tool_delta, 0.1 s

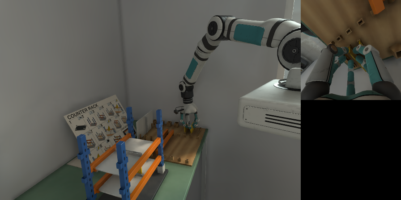R 229 482 1107, 10 99 -5, 40 1 92, 29, tips 0 -23 147, 21 -7 147, 13 18 147, -13 18 147, -21 -6 146. Base. Camera 1368, -1 26 96, 100 5 0

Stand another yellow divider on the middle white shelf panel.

R502499508499497500501t500500500i500500500m500500500r500500501l500500500 B500500500
